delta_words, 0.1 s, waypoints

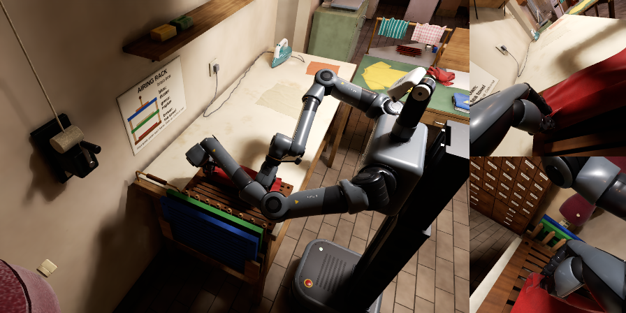R 133 958 787, 1 100 1, -61 1 -79, 0, tips 16 35 123, 24 48 124, 6 49 125, -13 48 121. L -103 960 910, 0 100 0, -17 0 -99, 0, tips 17 -41 124, 24 -55 126, 6 -52 127, -13 -47 121. Base. Camera 1885, 0 69 73, 100 0 0

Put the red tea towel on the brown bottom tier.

R left 12 down 19 near 23 tipnear 1 ccw 2 open 1t504529488i499483492m500492495r500500500 L left 13 down 19 near 24 ccw 2t504468484i499520491m500513493r500500500
